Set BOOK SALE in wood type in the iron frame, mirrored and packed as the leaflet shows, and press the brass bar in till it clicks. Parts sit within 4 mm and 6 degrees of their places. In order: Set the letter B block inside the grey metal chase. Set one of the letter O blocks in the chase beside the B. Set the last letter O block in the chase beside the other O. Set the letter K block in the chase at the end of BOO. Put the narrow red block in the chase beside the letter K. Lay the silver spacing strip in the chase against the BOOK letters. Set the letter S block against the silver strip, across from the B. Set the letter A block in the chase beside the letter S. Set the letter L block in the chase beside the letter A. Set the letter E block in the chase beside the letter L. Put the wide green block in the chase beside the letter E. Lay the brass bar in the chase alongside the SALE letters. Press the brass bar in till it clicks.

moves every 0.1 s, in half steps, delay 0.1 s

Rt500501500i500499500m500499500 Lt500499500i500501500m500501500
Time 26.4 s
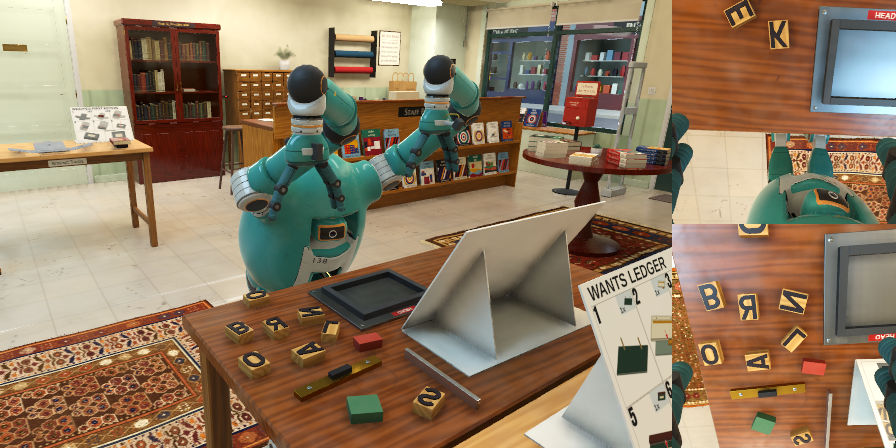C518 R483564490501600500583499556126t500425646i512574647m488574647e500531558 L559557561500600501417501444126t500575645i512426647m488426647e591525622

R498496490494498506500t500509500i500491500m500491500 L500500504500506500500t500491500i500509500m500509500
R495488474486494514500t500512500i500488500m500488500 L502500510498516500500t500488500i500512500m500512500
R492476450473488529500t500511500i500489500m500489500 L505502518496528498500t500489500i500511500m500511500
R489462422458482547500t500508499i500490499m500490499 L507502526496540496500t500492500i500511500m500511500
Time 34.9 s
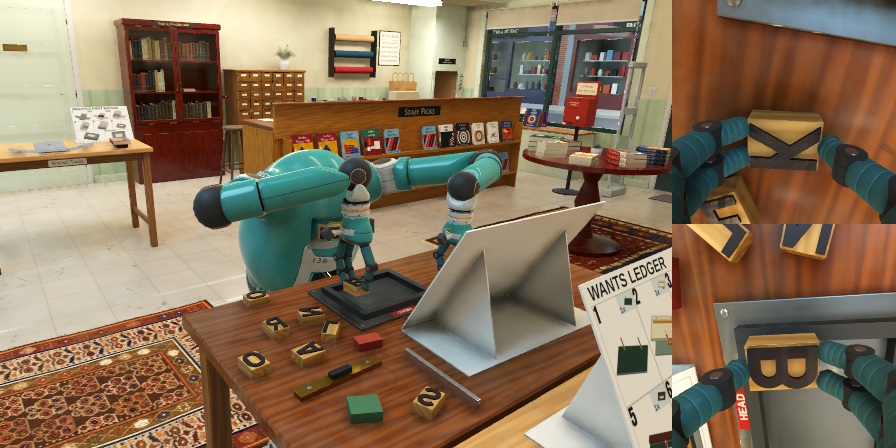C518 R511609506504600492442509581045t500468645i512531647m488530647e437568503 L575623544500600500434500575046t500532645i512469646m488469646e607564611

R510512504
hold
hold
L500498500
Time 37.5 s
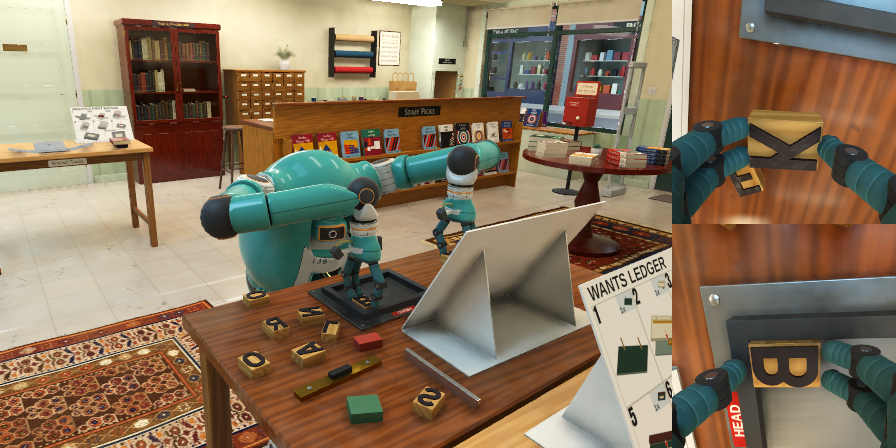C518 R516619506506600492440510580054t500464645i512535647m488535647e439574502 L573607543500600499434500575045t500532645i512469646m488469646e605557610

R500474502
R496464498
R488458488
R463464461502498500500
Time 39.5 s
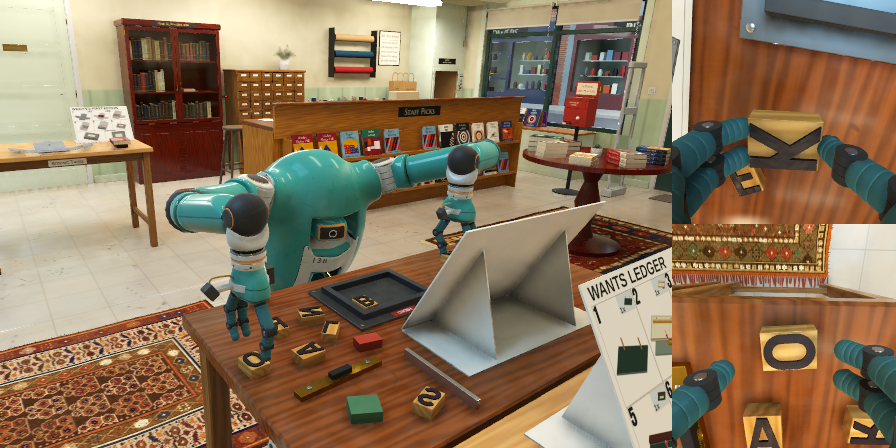C518 R464613447501600500434500575070t500456645i512543647m488543647e420571505 L573607543500600499434500575045t500532645i512469646m488469646e605556610

hold
hold
hold
R500510504500500502500t500505500i500495500m500495500
R500524508
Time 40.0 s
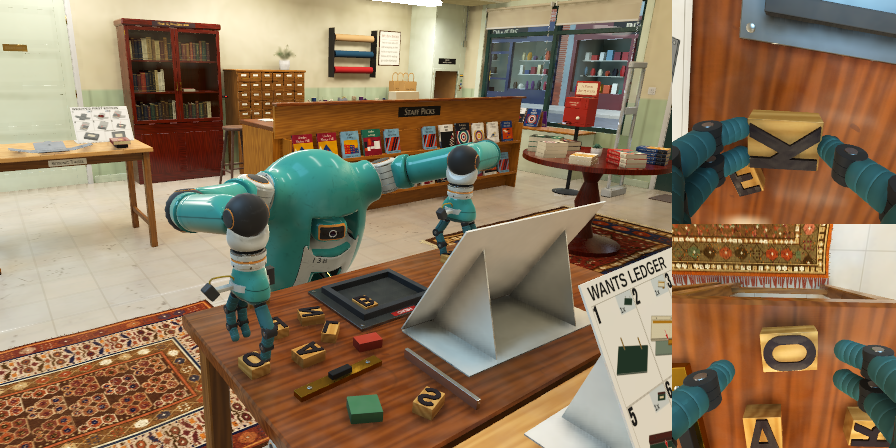C518 R464613447500600500434500575070t500456645i512543647m488543647e420571506 L573607543500600499434500575045t500532645i512469646m488469646e605556610

R500534508t500505500i500495500m500495500
R500536504500498500500t500505500i500495500m500495500
R500528502t500505500i500495500m500495500
R500518500t500505500i500495500m500495500
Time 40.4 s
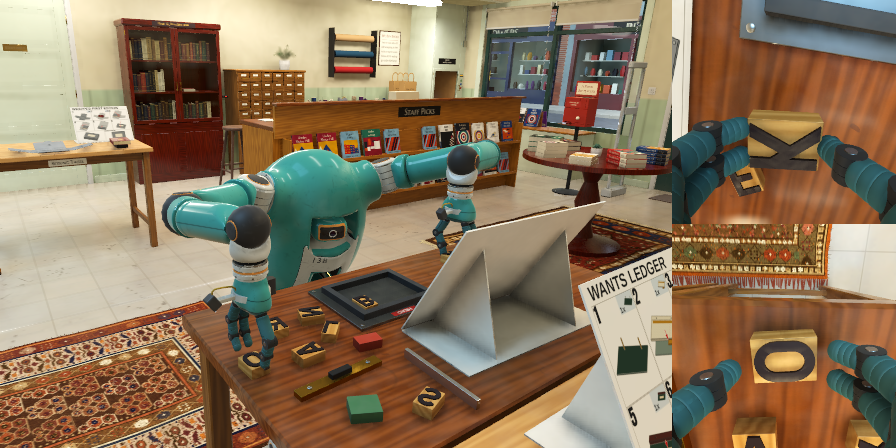C518 R464619448499600500434500575059t500462645i512538647m488538647e418574506 L573607543500600499434500575045t500532645i512469646m488469646e605556610

R500508500t500505500i500495500m500495500
Rt500505500i500495500m500495500
Rt500505500i500495500m500495500
Rt500501500i500499500m500499500
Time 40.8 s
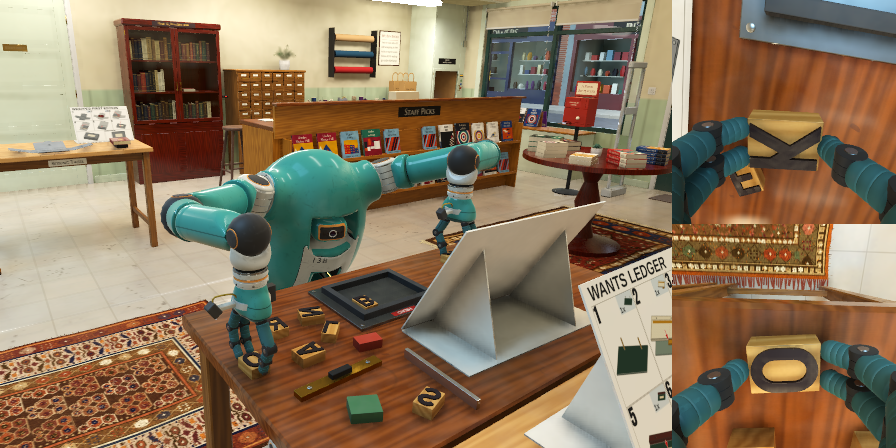C518 R464622448499600500434499575049t500467646i512533647m488533647e417574506 L573607543500600499434500575045t500532645i512469646m488469646e605556610

Rt500507499i500495499m500495499
Rt500514497i500490498m500490498
Rt500518495i500487497m500487497
Ri500487497
R500496500t500517495i500485497m500485497
R500478500
R504456504
R521438521498502500500
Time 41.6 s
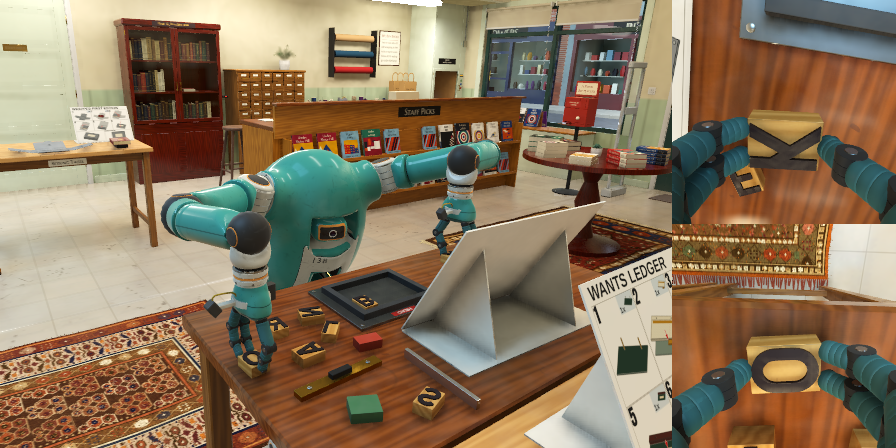C518 R464621448499600500434499575045t500469645i512532647m488531647e417574506 L573607543500600499434500575045t500532645i512469646m488469646e605556610

R541436541498504498500e500468506
R562456562496504498500e494480506
R575484579e496494504
R581500585498502498500e506496498
